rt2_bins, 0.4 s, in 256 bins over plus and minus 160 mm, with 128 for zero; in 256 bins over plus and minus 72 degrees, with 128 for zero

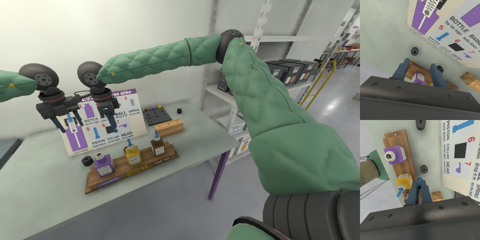R 649 40 218, 0 0 -100, 100 4 0, 8. L 720 205 212, 0 0 -100, 34 -94 0, 54. Base. Camera 143 -36 540, 73 -36 -58, -44 -90 1

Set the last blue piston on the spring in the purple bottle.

0 75 179 122 129 128 139 242 128 128 128 128 128 128 130 128 128 128
